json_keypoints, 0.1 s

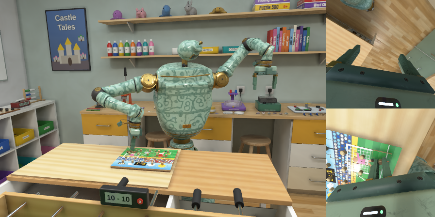R 324 -367 42, 1 -14 -99, -100 -9 0, 11. L 353 415 359, 0 0 -100, 0 100 0, 110. Base. Camera 1667 -395 555, -97 15 -21, 16 99 -2
{"right": {"points": [322.3, -349.5, 160.3, 339.1, -365.2, 41.5, 308.6, -367.9, 41.5]}, "left": {"points": [353.5, 414.7, 479.3, 353.5, 479.6, 359.3, 353.5, 349.6, 359.3]}, "base": [0.0, 0.0, 0.000]}

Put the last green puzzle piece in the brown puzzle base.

{"right": {"points": [323.5, -350.3, 158.0, 335.2, -366.5, 39.3, 314.8, -368.3, 39.3]}, "left": {"points": [353.6, 414.7, 479.2, 353.5, 479.6, 359.2, 353.5, 349.6, 359.2]}, "base": [0.0, -0.2, 0.000]}
